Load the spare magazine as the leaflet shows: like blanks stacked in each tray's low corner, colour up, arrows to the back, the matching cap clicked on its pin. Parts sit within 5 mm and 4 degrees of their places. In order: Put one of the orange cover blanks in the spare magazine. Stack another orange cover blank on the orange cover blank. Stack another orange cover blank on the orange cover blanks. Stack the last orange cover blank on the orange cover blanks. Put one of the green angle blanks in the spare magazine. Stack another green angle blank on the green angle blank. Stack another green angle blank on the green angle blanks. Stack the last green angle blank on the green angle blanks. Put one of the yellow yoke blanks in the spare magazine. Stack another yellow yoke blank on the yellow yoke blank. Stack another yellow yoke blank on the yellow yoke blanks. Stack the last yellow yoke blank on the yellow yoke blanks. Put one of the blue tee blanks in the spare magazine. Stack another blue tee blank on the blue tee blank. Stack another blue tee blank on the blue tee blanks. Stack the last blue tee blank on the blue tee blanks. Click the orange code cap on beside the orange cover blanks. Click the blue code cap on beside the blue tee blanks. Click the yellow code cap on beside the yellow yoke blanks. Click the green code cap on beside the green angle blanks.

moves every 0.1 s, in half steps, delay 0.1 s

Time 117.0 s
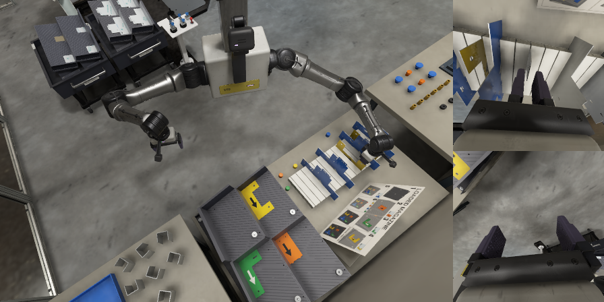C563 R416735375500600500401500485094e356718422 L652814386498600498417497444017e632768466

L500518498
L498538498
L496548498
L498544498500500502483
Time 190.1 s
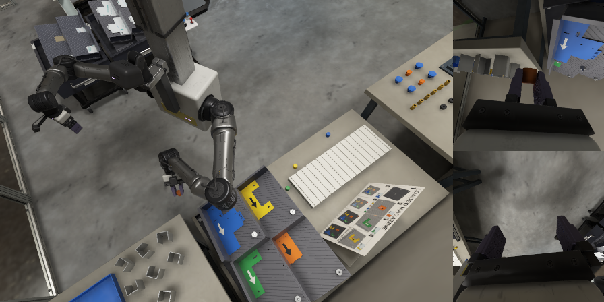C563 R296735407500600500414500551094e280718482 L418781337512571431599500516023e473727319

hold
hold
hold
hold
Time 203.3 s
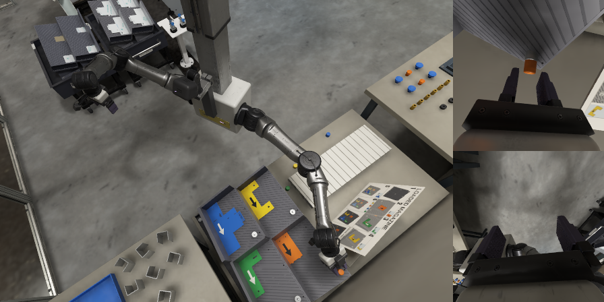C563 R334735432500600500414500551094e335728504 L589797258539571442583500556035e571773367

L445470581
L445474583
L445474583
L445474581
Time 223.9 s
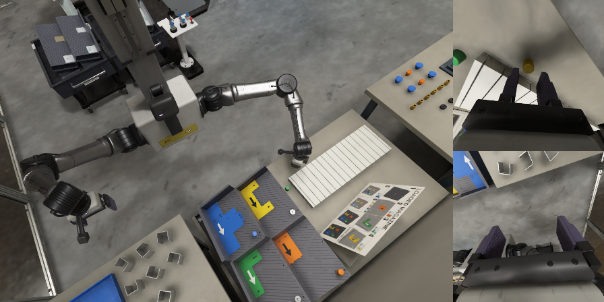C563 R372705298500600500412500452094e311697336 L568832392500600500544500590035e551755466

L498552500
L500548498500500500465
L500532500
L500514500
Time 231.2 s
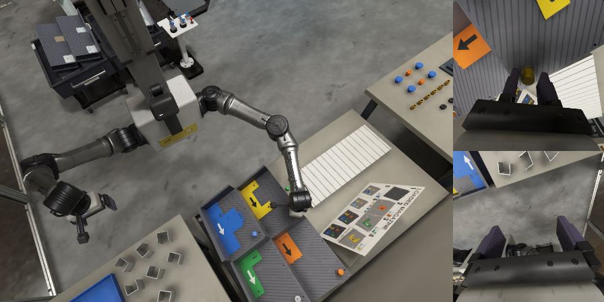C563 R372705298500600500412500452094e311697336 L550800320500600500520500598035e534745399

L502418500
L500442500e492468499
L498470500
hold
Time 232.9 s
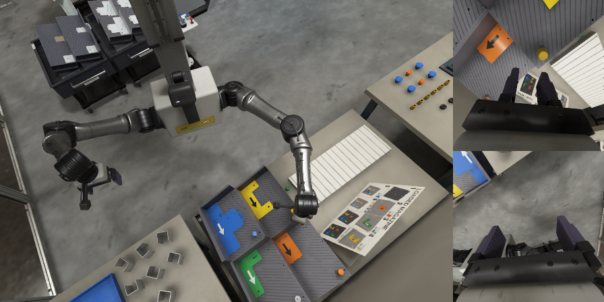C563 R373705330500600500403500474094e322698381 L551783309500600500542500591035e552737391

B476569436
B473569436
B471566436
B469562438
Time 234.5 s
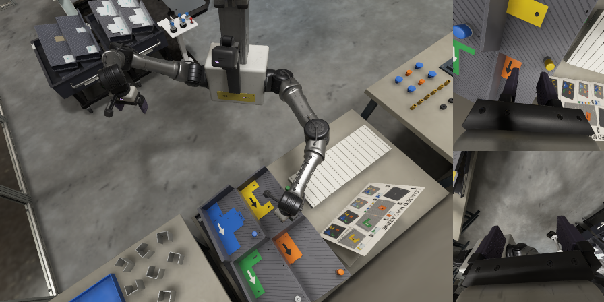C563 R384705405500600500401500517094e360698473 L537783312500600500576500565035e573737385

hold
hold
hold
hold
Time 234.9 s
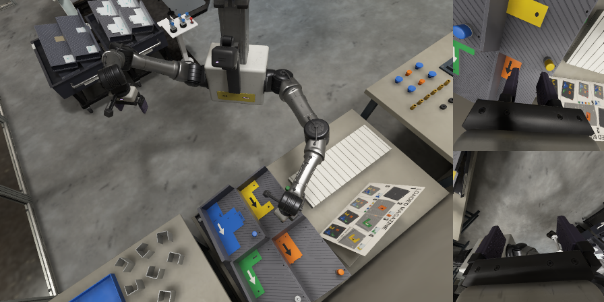C563 R384705405500600500401500517094e360698473 L537783312500600500576500565035e573737385

L505506510496508500500
L510514521492516501500
L517522533488524499500
L518526541486530499500
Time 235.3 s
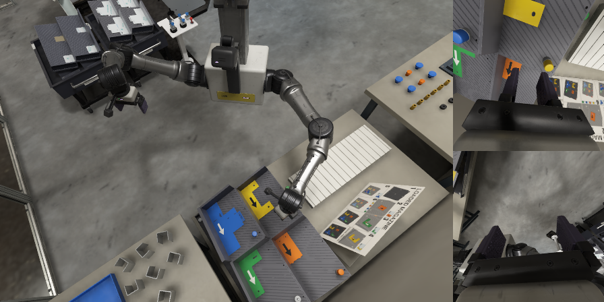C563 R384705405500600500401500517094e360698473 L539786315500600495582503557035e580738388

L520528544484534501500
L520528546484536501500
L520530546484536501500
L518530547484534501500e564508539
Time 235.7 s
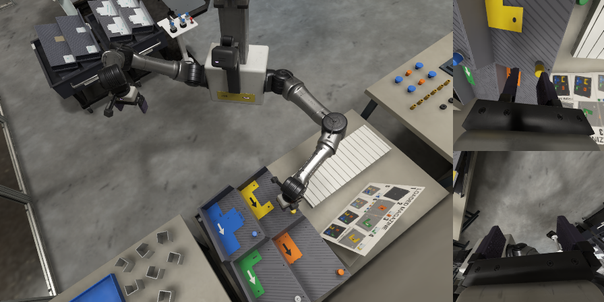C563 R384705405500600500401500517094e360698473 L542791323498599485592508537035e592739393

L520530546484534501500
L520528546484536499500
L520530546484536499500
L518530547484536501500
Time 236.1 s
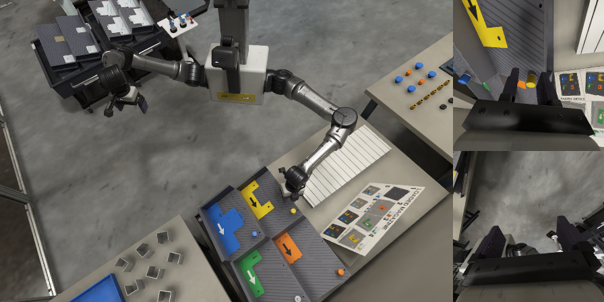C563 R384705405500600500401500517094e360698473 L546797333493596475599511512035e605742401

L518530549484534501500
L520530548482534502500
L520530546482536500500
L518532547484536499500
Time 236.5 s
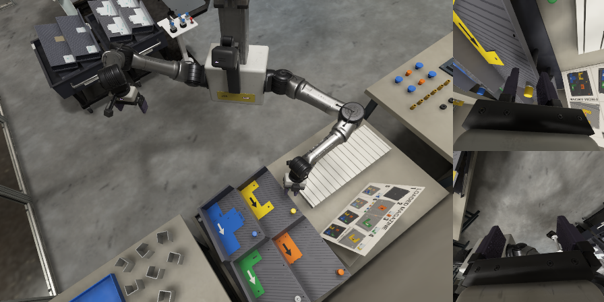C563 R384705405500600500401500517094e360698473 L550804344484592465598510483035e618748414

L516538545484536501500
L516548543484534501500e534520545
L514558543484534499500
L512564541482534500500
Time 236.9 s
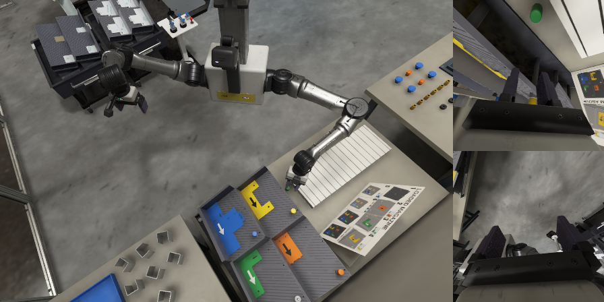C563 R384705405500600500401500517094e360697473 L553813353474588459590507458035e626752423

L509576537484534501500
L507580534484534501500
L504570528488528501500
L504552520490520501500
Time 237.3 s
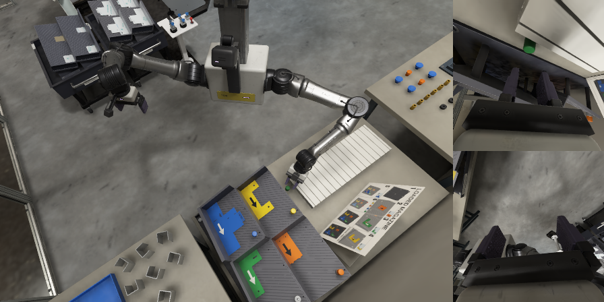C563 R384705405500600500401500517094e360697473 L555828360464583457578501438035e629758428

L503528510
hold
L500500500500500500500
hold
hold
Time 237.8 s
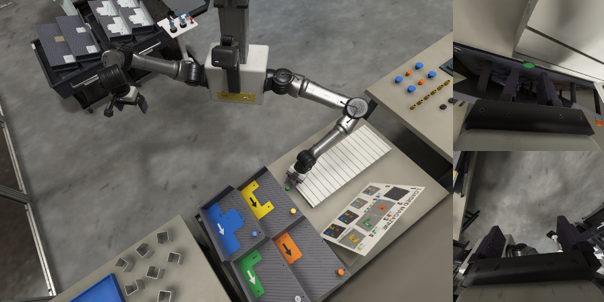C563 R384705405500600500401500517094e360697473 L555832361462582457575500434035e629759429

hold
L491518491
L484536483
L478544478
L480540480500500500465
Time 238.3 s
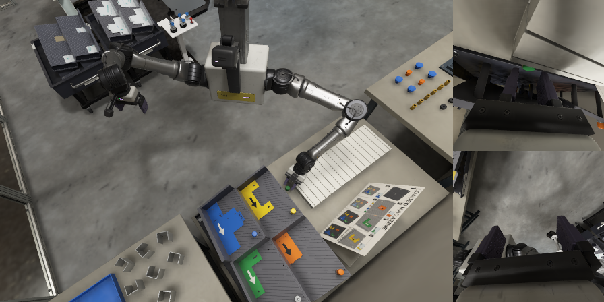C563 R384705405500600500401500517094e360697473 L553836359462582457575500434035e626761424

L487526487
L497512494
hold
hold
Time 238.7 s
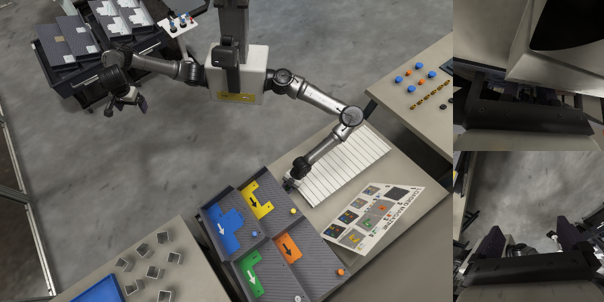C563 R384705405500600500401500517094e360697473 L551841357462582457575500434024e624762421

hold
hold
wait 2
L507482509
L514460517
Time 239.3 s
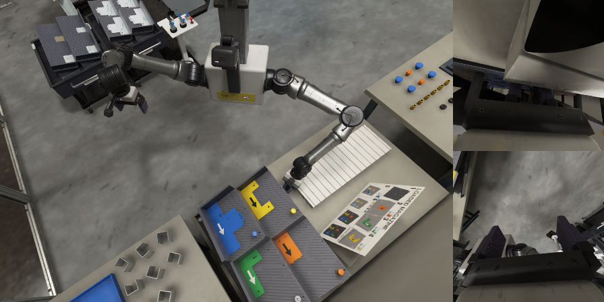C563 R384705405500600500401500517094e360697473 L551841357462582457575500434023e624762421

L518434527
L519418532
L515406535
L511404535
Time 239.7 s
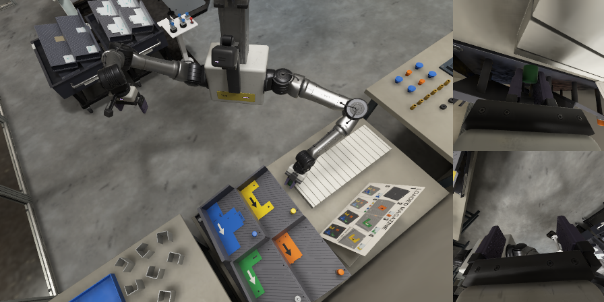C563 R384705405500600500401500517094e360697473 L554829362462582456576500435023e629758429

L509402535
L509400537
L509400537
L509402535
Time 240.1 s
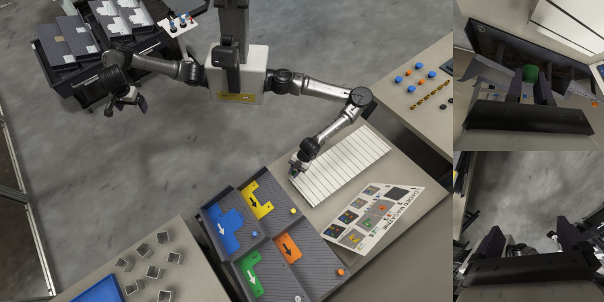C563 R384705405500600500401500517094e360697473 L557809369462582456576500435023e635755441

L509404533
L509408531
L508426525
L506448520
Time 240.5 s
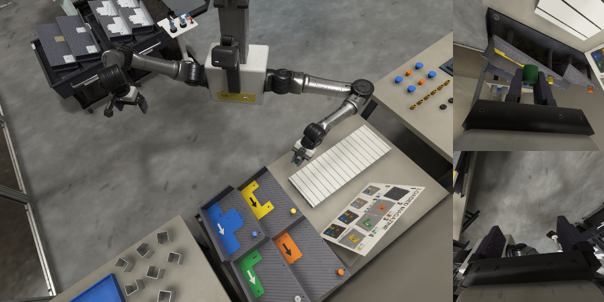C563 R384705405500600500401500517094e360697473 L558789376462582456575500434023e638754450

L503472510
hold
hold
hold
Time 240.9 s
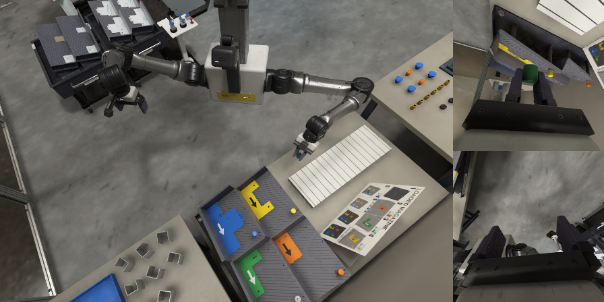C563 R384705405500600500401500517094e360697473 L559782379462582457575500434023e638754452

L500500500 B500499499
B504495494
B511489485
B520480472
B528472461
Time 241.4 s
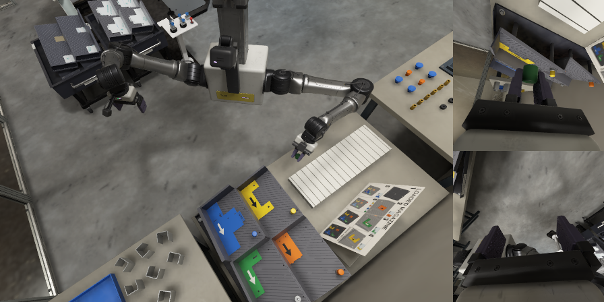C563 R381705406500600500402500519094e357697474 L556782377462582457574500433023e635754448

B536465451
B543461443
B549459436
B554458433
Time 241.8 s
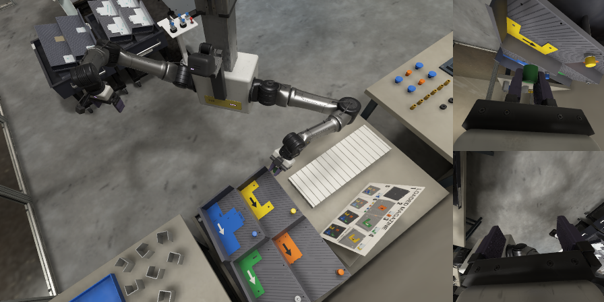C563 R350705411500600500406500534094e335697483 L518782355455582464563500422023e604754408

B557459431
B558463432
B557468435
B554473441
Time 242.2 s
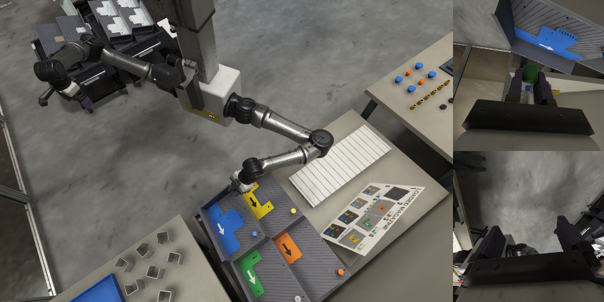C563 R315705420500600500414500551094e315697493 L469782332449582473547500412023e564754368

B549478448
B541484456
L502500504 B531489466
B520494478
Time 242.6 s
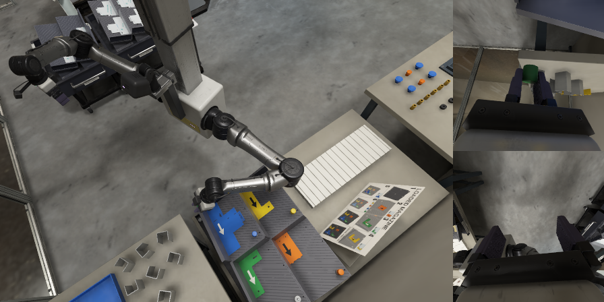C563 R292704427500600500422500563094e304697499 L432782318446582481534500406023e535754342

B509497490
hold
hold
hold
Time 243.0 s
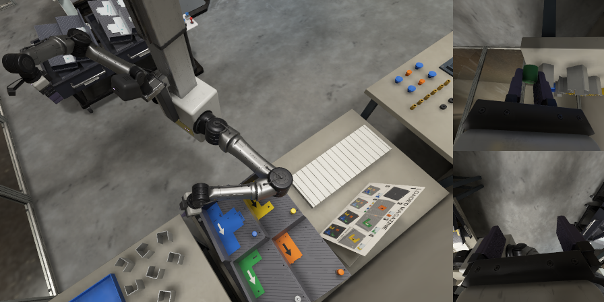C563 R289705429500600500424500565094e303697500 L426782316445582482531500405023e531754339

hold
hold
hold
hold
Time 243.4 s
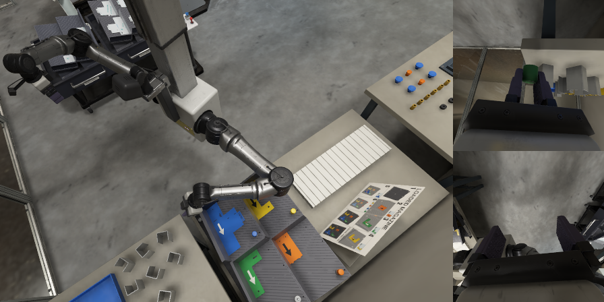C563 R289705429500600500424500565094e303697500 L426782317445582482531500405023e531754339

hold
hold
L519500484500492500500
L541500468500482500500
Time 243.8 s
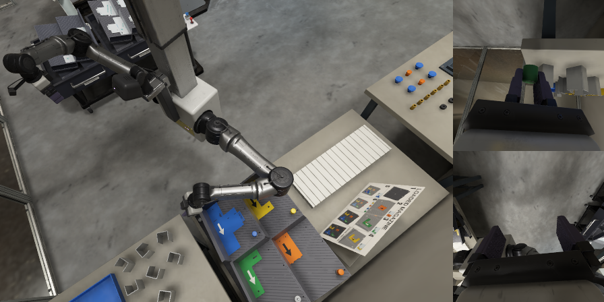C563 R289705429500600500424500565094e303697500 L426782317445582482531500405023e531754339

L566502450500472500500
L579502437500464500500
L588502430500460500500
L592500428500458500500
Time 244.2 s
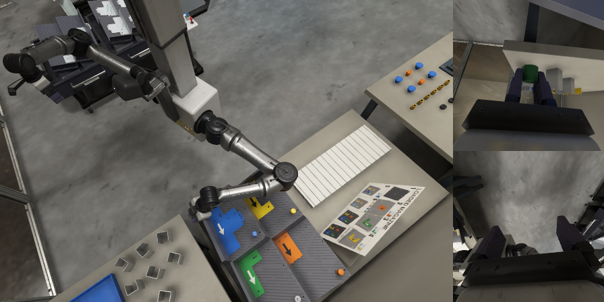C563 R289705429500600500424500565094e303697500 L438782307449582473548500412023e538756346

L592500428500458500500e523520538
L592502428500460498500e519516530
L592502430500460498500e516512527
L592502430500458498500
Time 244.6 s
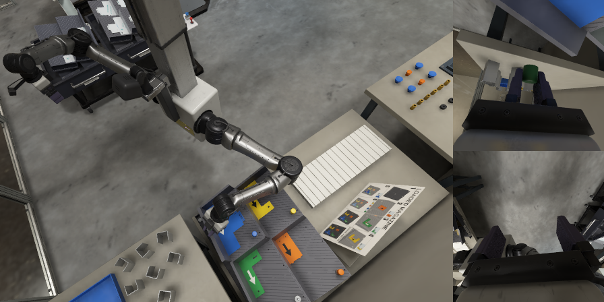C563 R289705429500600500424500565094e303697500 L457782293459582460571501429023e543760355

L592500430498458500500
L592500428498458500500
L594500430500460500500e500502502
L592500430500460498500e498502496
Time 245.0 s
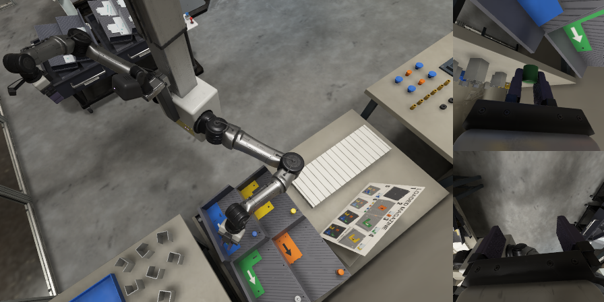C563 R289705429500600500424500565094e303697500 L476783278472582450588501453023e546760358

L592500430498458498500e495502492
L592502430498458498500
L592500432500460500500
L592500432500460500500
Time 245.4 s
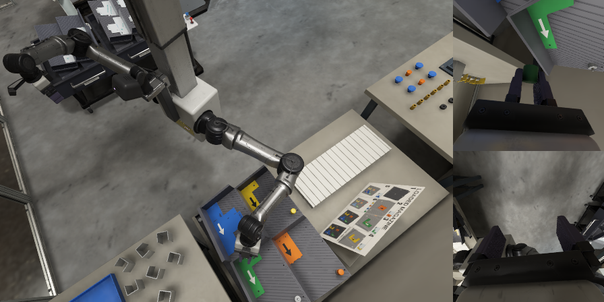C563 R289705429500600500424500565094e303697500 L498783263490582444599500483023e544759356

L592500430500458500500
L590502430500458498500
L590504432498460498500
L590508432498460498500
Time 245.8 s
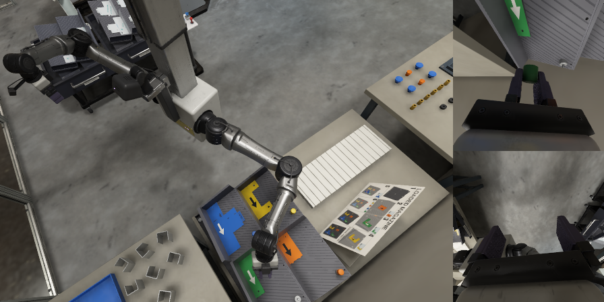C563 R289705429500600500424500565094e303697500 L517784249507582444599500512023e540757350

L592520432500460498500
L588530432500460500500
L585542436498462500500
L577550443498464498500
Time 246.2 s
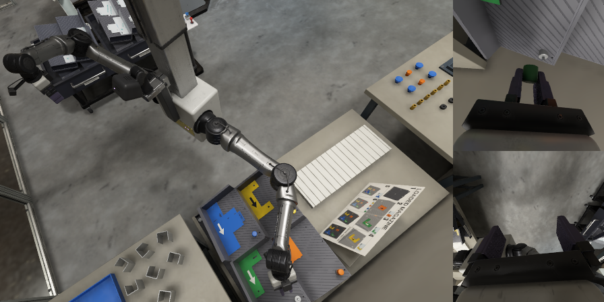C563 R289705429500600500424500565094e303697500 L534787237520583447593500536023e534755342

L560548455500472498500
L541536466500480498500
L521520482
hold
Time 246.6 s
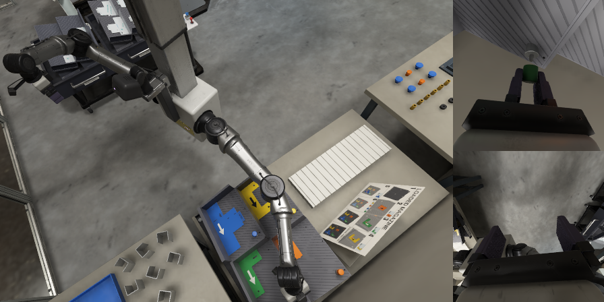C563 R289705429500600500424500565094e303697500 L547796228531582452584500555023e522755331

L498500498500500500500
hold
hold
hold
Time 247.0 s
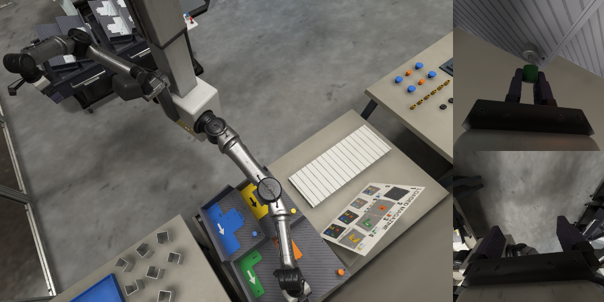C563 R289705429500600500424500565094e303697500 L548797227532582453583500556023e520755329

hold
L500502500
L500504498498500500500
L500510498
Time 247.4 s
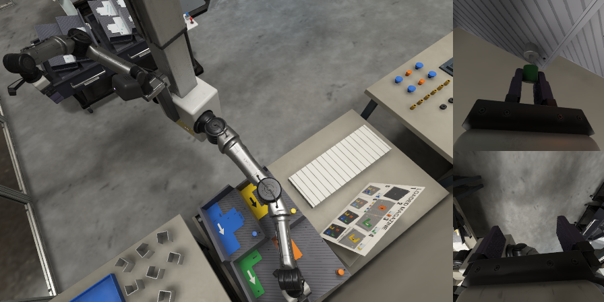C563 R289705429500600500424500565094e303697500 L548797227532582453583500556023e520755329

L500514498
L500514500
L500512500
L500508500
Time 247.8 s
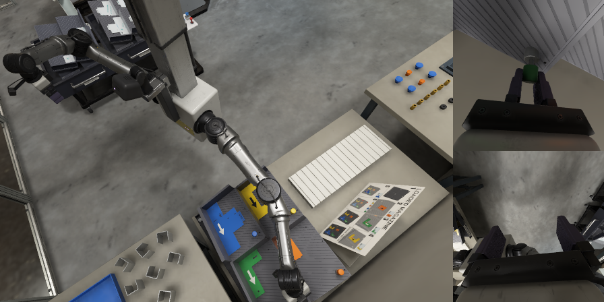C563 R289705429500600500424500565094e303697500 L548800226532582452583500556023e520756329

hold
hold
hold
L500508500
L500516502
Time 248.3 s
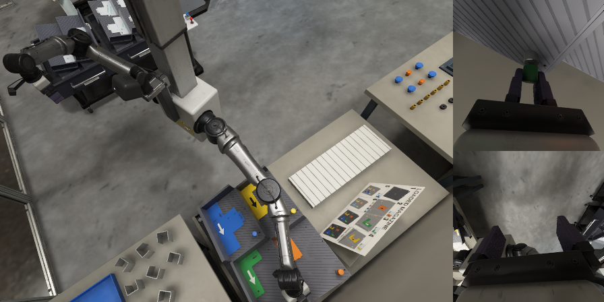C563 R289705429500600500424500565094e303697500 L548801226532582452583500556023e519756329

L500520502
L500518502
L498510502
L498504502
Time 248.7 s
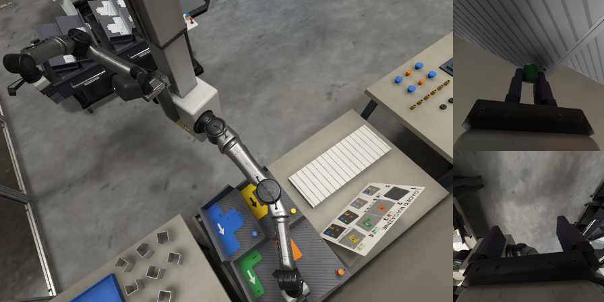C563 R289705429500600500424500565094e303697500 L548803226532582452583501556023e520757329

L500502502
hold
hold
L498502502500500500512
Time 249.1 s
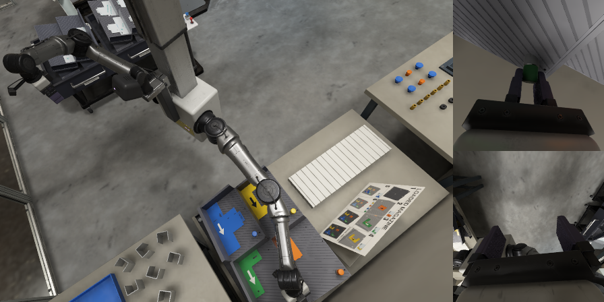C563 R289705429500600500424500565094e303697500 L548803226532582452583501556023e519757329

hold
hold
L500500502
L500496502
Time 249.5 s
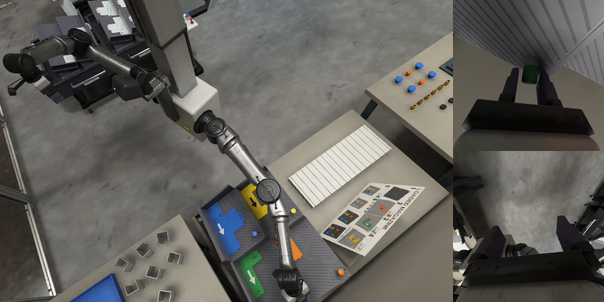C563 R289705429500600500424500565094e303697500 L547803227532582452583501556035e520757329

L495480508
L488466519
L479454540
L473454559
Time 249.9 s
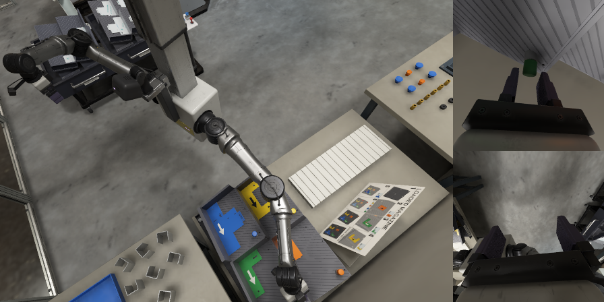C563 R289705429500600500424500565094e303697500 L546798229532582452583501556035e523756332

L469460577
L464470589502500500500
L462476594
L462478594e548508570
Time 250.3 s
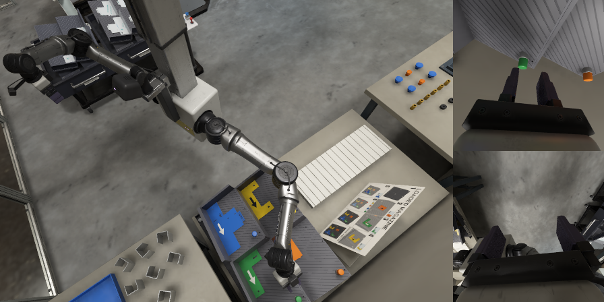C563 R289705429500600500424500565094e303697500 L539790245532581452583500556035e537755346

L464478591e542512567
L464476591e538510565
L466478589e531504558
L467480583e524506550
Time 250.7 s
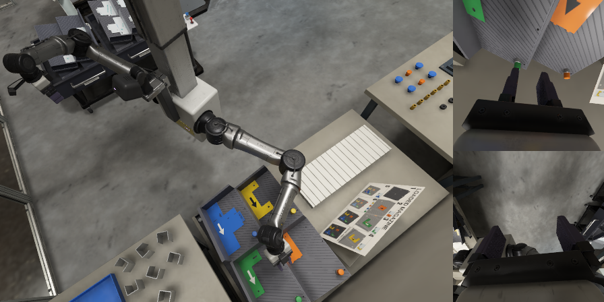C563 R289705429500600500424500565094e303697500 L531785264532581452583500556035e547757360

L472484569
L480488548
L490496525
L497500508
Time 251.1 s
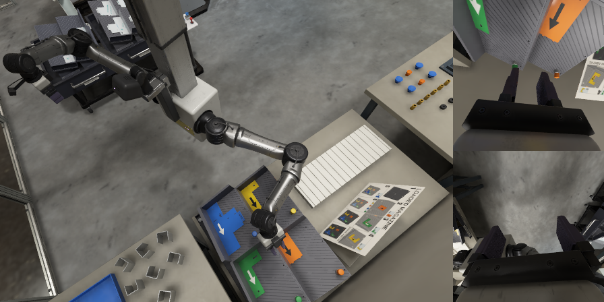C563 R289705429500600500424500565094e303697500 L526782277532581452583500556035e551757369

hold
hold
L498500500500500500500
hold
L500500500
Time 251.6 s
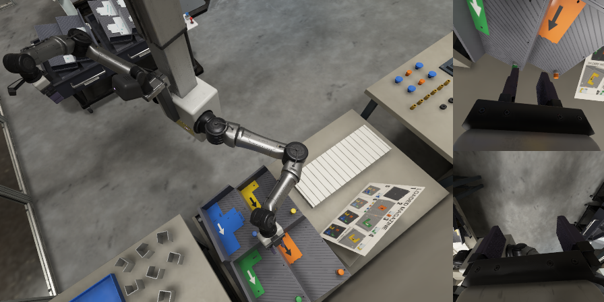C563 R289705429500600500424500565094e303697500 L526782277532582452583500556035e551757369

hold
hold
hold
hold
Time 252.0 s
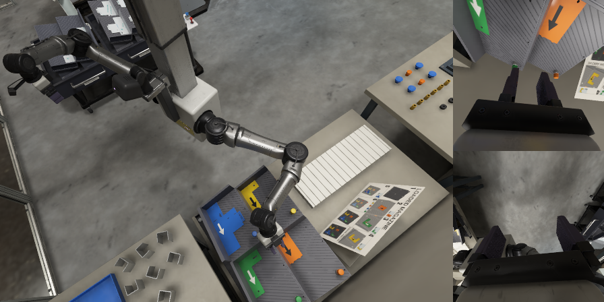C563 R289705429500600500424500565094e303697500 L526782277532582452583500556035e551757369

hold
hold
hold
